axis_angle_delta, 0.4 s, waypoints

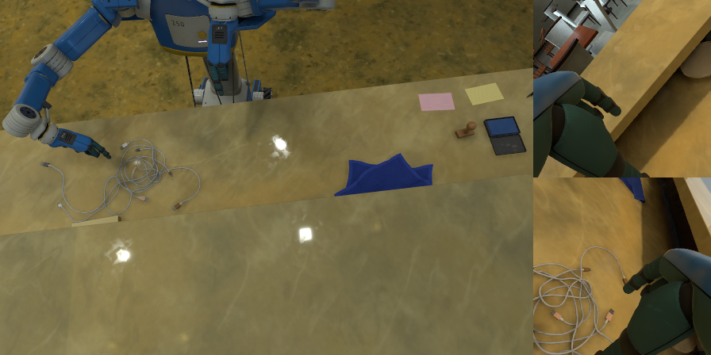R 623 -245 194, 0 0 -100, 15 99 0, 66, tips 15 -10 124, 15 99 125, 6 44 74. L 514 217 491, 0 0 -100, -100 -1 0, 66, tips 15 10 124, 15 -99 125, 6 -43 74. Base. Camera 1065 407 1226, -36 -7 -93, -9 100 -5

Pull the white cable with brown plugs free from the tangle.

right position: 0.8 0.2 -2.3; gripper: 4.2; thumb: 0.0 1.3 0.1; index: 0.1 -2.3 -1.7; middle: 0.0 0.0 0.0
left position: 2.4 -2.3 -5.3; rotation: -0.14 -0.26 -0.95 0.3; gripper: 4.1; thumb: 0.0 -1.3 0.1; index: 0.1 2.3 -1.7; middle: 0.0 0.0 0.0
base: 0.0 -0.1 0.0
